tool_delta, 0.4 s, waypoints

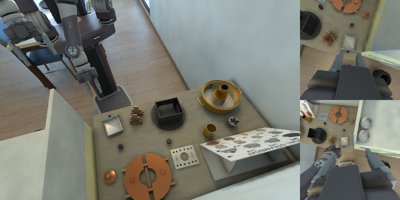R -456 373 474, 29 86 -41, -81 0 -58, 94. L -321 613 474, 23 86 -46, -91 1 -42, 40. Base. Camera 877, -4 83 56, 100 5 0

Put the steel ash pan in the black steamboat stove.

R449500587500500500500 L448501587 B500500500
